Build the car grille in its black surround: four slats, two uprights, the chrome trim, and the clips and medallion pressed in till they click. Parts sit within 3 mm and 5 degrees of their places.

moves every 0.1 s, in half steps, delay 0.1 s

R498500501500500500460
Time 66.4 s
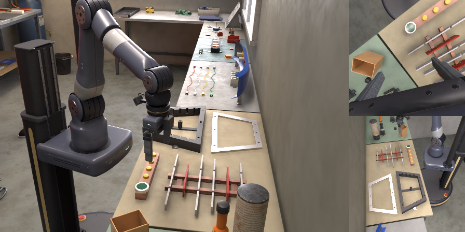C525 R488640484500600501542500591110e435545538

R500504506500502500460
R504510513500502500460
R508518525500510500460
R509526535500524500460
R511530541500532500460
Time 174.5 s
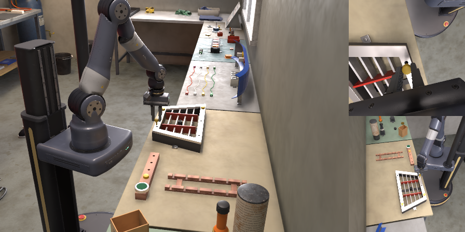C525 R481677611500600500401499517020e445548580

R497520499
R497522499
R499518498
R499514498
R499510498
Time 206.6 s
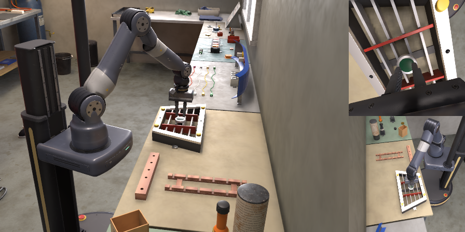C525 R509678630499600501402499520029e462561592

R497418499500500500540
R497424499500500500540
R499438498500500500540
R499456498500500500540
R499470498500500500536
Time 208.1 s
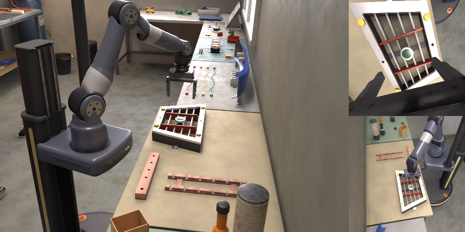C525 R509655630499600500402499520110e453553585

hold
hold
hold
hold
hold
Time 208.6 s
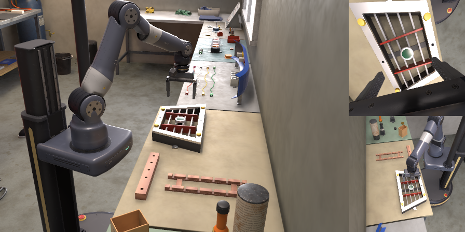C525 R509655630499600500402499520110e453553585

done
